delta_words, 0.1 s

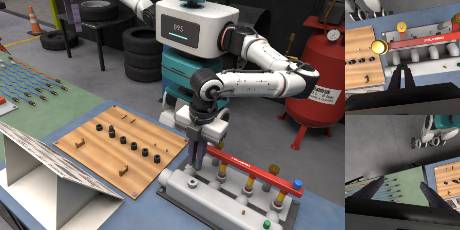R -442 343 1142, 0 100 0, 54 -1 -84, 128. L 86 525 480, 0 100 1, 82 1 -57, 11. Base. Camera 651, 2 60 80, 100 -4 0

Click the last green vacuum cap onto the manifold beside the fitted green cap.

R right 0 L right 37 up 8 near 41 tipaway 0 close 11
